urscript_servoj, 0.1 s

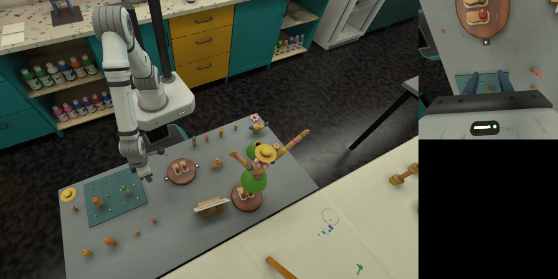R joints 26 25 122 1 33 68, 451 -187 831, 0 1 -100, 100 -8 0, 44. Torso joints 425. Base. Camera 924 -171 1662, -49 30 -82, 51 86 1
servoj([0.4524, 0.4283, 2.1343, 0.0234, 0.5838, 1.1784])
rq_move(153)
set_torso([0.425])
set_base([0.000, 0.000, 0.0000])

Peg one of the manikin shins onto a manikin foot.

servoj([0.5650, 0.4513, 2.0556, 0.0088, 0.6388, 1.0782])
set_base([0.000, 0.000, 0.0001])
